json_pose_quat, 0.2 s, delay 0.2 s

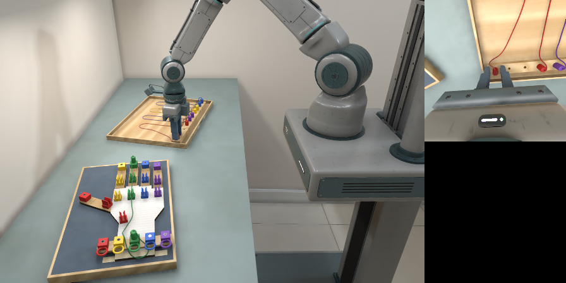R 515 -164 34, 0 -1 -100, -23 -97 1, 23. Base. Camera 389 839 569, 1 -87 -49, -100 0 -1
{"arm": {"position": [0.515, -0.164, 0.034], "rotation": [0.003, 0.993, -0.116, 0.001], "gripper": 0.023}, "base": [0.000, 0.000, 0.000]}

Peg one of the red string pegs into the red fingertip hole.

{"arm": {"position": [0.515, -0.164, 0.043]}}
